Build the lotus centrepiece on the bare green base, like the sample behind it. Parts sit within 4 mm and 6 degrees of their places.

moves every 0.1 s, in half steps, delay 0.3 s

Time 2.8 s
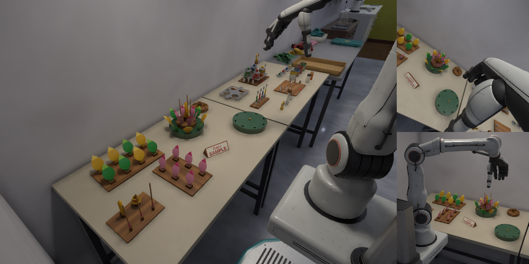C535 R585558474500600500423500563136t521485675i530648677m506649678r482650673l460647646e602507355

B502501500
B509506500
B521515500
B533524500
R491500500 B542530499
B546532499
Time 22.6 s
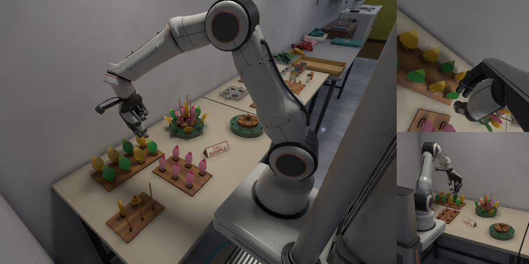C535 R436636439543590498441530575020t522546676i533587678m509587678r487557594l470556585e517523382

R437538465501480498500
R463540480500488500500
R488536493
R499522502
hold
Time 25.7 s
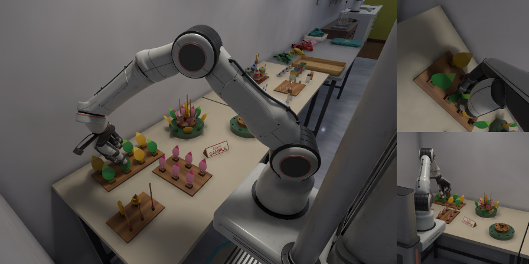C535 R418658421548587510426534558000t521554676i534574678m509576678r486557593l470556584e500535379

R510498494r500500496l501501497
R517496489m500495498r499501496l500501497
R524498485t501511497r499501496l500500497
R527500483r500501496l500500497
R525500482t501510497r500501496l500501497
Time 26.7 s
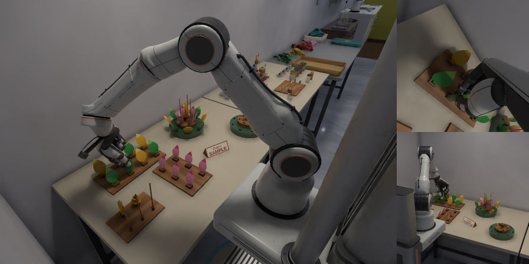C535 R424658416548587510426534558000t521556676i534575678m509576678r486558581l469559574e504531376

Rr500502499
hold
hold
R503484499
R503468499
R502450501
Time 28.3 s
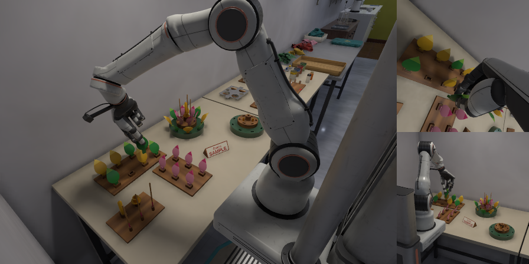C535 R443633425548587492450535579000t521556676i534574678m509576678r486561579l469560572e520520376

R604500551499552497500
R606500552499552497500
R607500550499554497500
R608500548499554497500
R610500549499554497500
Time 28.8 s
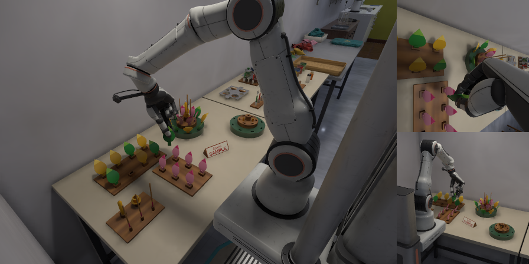C535 R472632439536587466498537593000t521556676i534574678m509576678r486561579l469560572e532515382

R608500548499552497500
R608500548500552496500
R608500548499552497500
R607500545499552497500
R609500546499554497500
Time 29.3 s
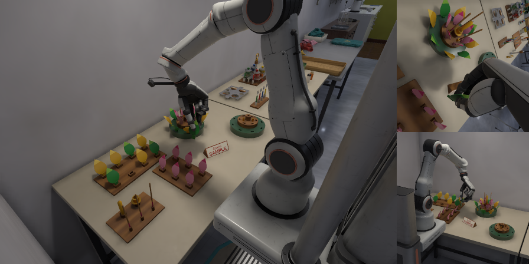C535 R496632450517586452539538584000t521556676i534574678m509576678r486561579l469560572e540514385

R607500545499554497500
R608500544499552497500
R611502543499552497500
R607502541501552498500
R606500543501554498500
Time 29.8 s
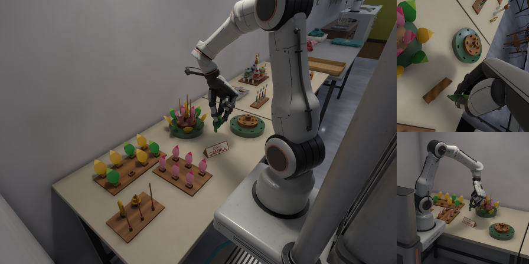C535 R523632462491585449574540554000t521556676i534574678m509576678r486561579l469560572e547514391

R606500540499554497500
R606500540498552499500
R606502540500552500500
R604502539501552498500
R601504535501550498500
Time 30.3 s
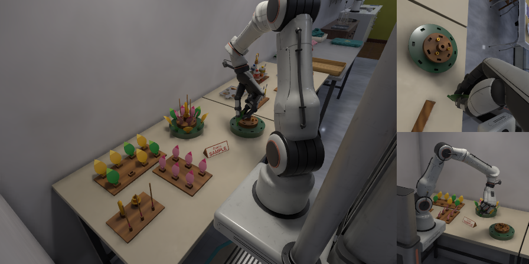C535 R553632475465585460591541507000t521556676i534574678m509576678r486561579l469560572e558517402

R598508533501550498500
R591520532501548498500
R583532530500544500500
R565550523500534500500
R544560514501524498500
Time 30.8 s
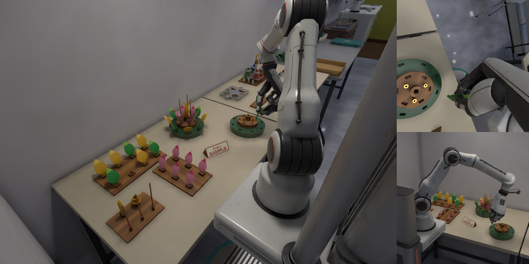C535 R576634486451585479585541467000t521556676i534574678m509576678r486561579l469560572e567522410

R520554506503512499500
R506540501
R498520499
hold
R499498497
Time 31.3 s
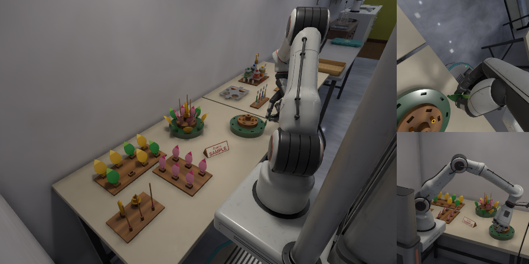C535 R589647492446584491575542448000t521556676i534574678m509576678r486561579l469560572e576530420

hold
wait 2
R496498498
R496498495
hold
hold
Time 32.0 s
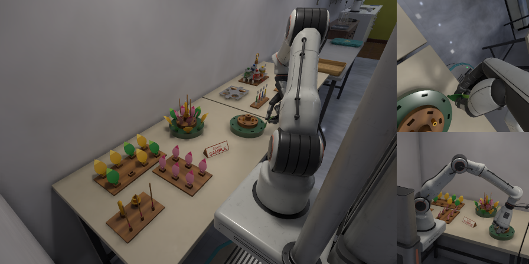C535 R589649492447584491575542449000t521556676i534574678m509576678r486561579l469560572e576531421

hold
R497498501
R495500504500502500500
R493500505
R493500505500504500500t503510497
R493500505
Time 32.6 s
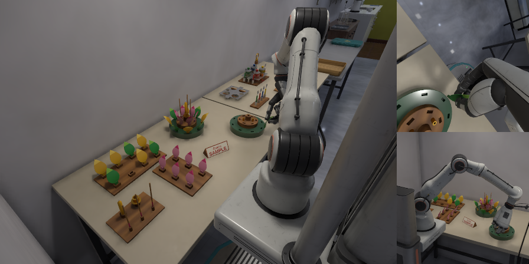C535 R589649492447584491575542449000t521556676i534574678m509576678r486561579l469560572e576531421

R494500506499502502500
R494500506499502502500
R494500506502504501500
R494502503
R496504500
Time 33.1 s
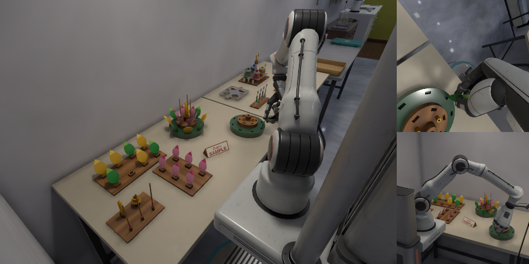C535 R587649494447584492574542447000t522556676i534575678m509576678r486561579l469560572e576532422

R497506496
R498506495
R498506495
R498506495
R497506494
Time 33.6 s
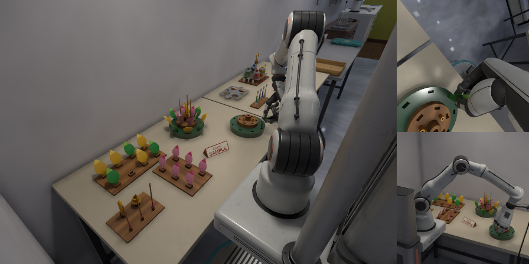C535 R586651495446584493572542446000t522556676i534575678m509576678r486561579l469560572e576533423

R497506494
R497506496
R500508500
R502510501
R501510498
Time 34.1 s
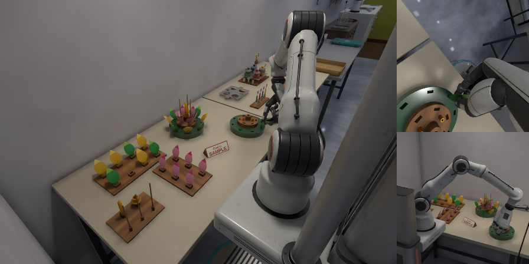C535 R585653494446584493572542446000t522556676i534575678m509576678r486561579l469560572e576533423

R499506497
R499502497
hold
hold
Rt501508497m500496498
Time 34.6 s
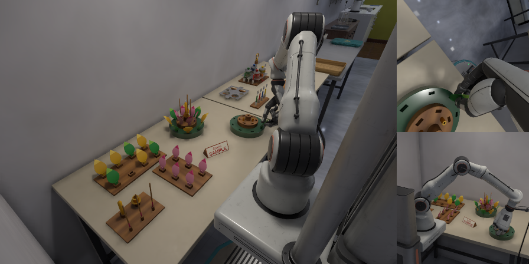C535 R586656494446584493572542446000t522556676i534575678m509576677r486561579l469560572e576534424

R501498498t501504499i499498499m500498499
R502498496t500499500i500501500m500501500
R502498496t500499500
R502498496t500498500i500502500m500502500
Rt500498500i500502500m500502500
Rt500496500i500505500m500505500r500500501l500500501
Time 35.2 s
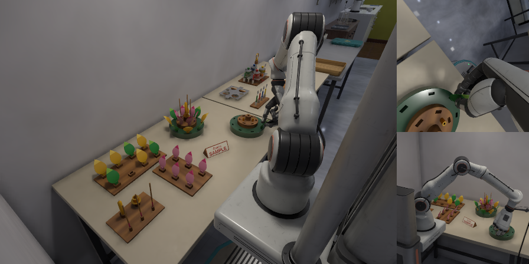C535 R586656494446584493572542446001t521554676i534576678m509577678r486561579l469560572e576534424

Rt500495500i500508500m500506500r500500504l500499502
Rt500497500m500505500r500497508l501497508
Rt500498500m500503500r500498505l502495507
R499496497r500497508l501498507
R506486492r500498506l500501504
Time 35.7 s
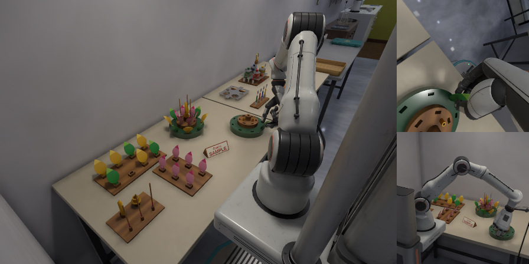C535 R586656494446584494572542446011t521549676i534582678m509582678r486561582l468559573e576534424

R514476487r500498506l500501504
R524464481r500500503
R525454479499500502500r500500502
R518436483l501499501
R508420489498496499500t500497500i500502500m500503500
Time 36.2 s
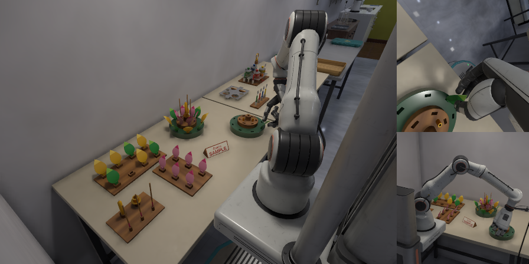C535 R589651491446584494572542446015t521548676i534585678m509584678r486557593l469556583e577531421

R492406494498490499500
R476402494500484500500i500502500
R455408495500474500500
R435420495499462502500
R414440495499450502500
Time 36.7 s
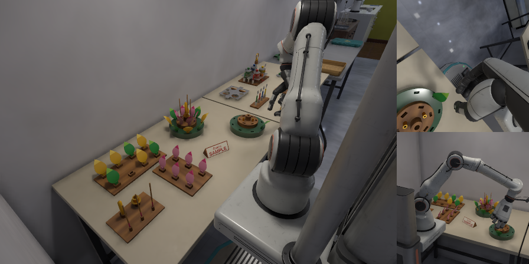C535 R591632489446584491575542449019t521546676i534586678m509587678r486557594l470555584e576525414

R401462495499444502500
R392482495499442502500
R392494495500440504500
R393496493500442504500
R393498493501442503500
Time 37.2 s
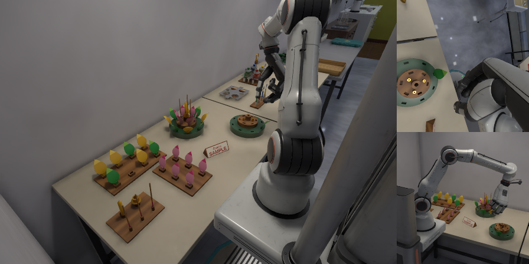C535 R571616486454584471589543483020t521546676i534587678m509587678r486557594l470555584e567519407

R390500494501442503500
R391500492500442504500
R392498490500442504500
R391498492500442504500
R392498490500442504500
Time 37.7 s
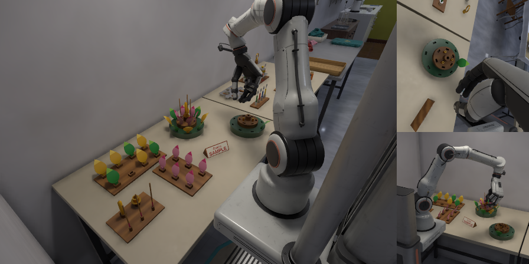C535 R543616484476583449584544532020t521546676i534587678m509587678r486557594l470555584e555518404

R392500490500442504500
R391498488500442504500
R391498488500442504500
R393498489500444504500
R392500486498444504500
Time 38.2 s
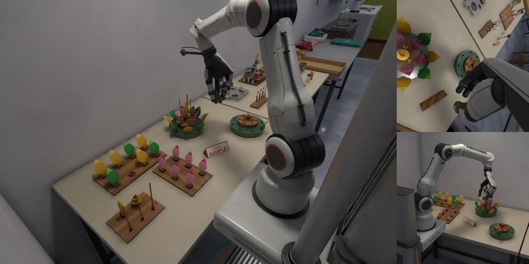C535 R515616481506582443553546571020t521546676i534587678m509587678r486557594l470555584e544519403

R390500485498442504500
R393500484500442504500
R395498485500442504500
R393498484498442504500
R395500485498442504500
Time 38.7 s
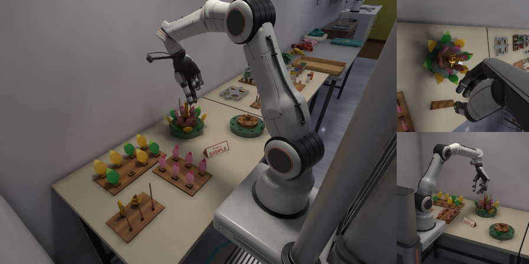C535 R487616478535581452508548587020t521545676i534587678m509587678r486557594l470555584e532523402

R396500483498442504500
R397506484499444502500
R402516484499446502500
R411536485498450504500
R423554487498456504500
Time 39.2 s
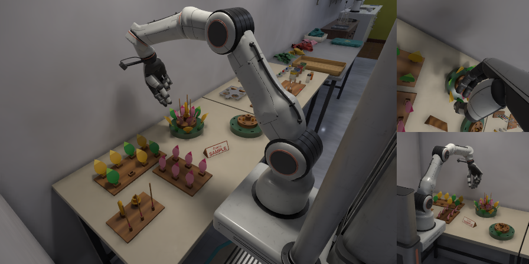C535 R459616475555580477460550577020t521546676i534587678m509587678r486557594l470555584e520529401

R439574491499464502500
R455586495499472502500
R472590497498482504500
R483590498500488504500
R492586498500494504500
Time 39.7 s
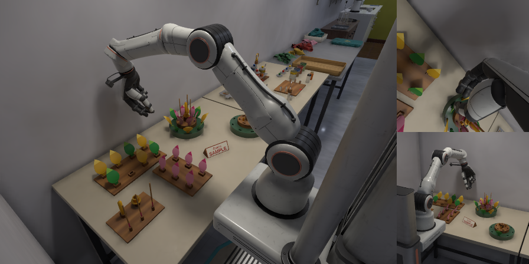C535 R438629472561579500433552554020t521546676i534587678m509587678r486557594l470555584e508538401

R496580500
R501564503501500503500
R504546502
R503524499
R503508499
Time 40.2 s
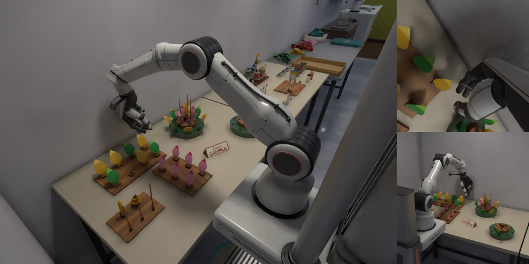C535 R434652472561579505429552547020t521546676i534587678m509587678r486557594l470555584e502547404

hold
hold
hold
hold
R505498503
